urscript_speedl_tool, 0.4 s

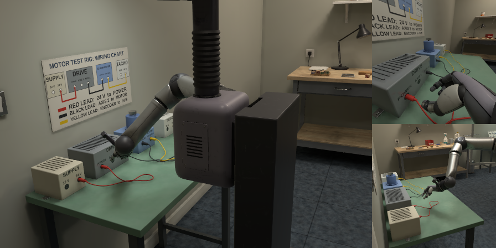R -307 551 1327, -65 67 36, 49 0 87, 14, tips 12 21 105, 13 58 105, 6 37 62, -9 34 56. Base. Camera 660, -1 30 95, 100 3 0

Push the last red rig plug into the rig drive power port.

speedl(in_tool([-0.027, -0.046, -0.119, 0.00, 0.00, 0.00]), a=5)
rq_move(212)
set_thumb([0.000, 0.000, 0.000])
set_index([0.000, 0.000, 0.000])
set_middle([0.000, 0.000, 0.000])
set_ring([0.000, 0.000, 0.000])
set_base([0.000, 0.000, 0.000])
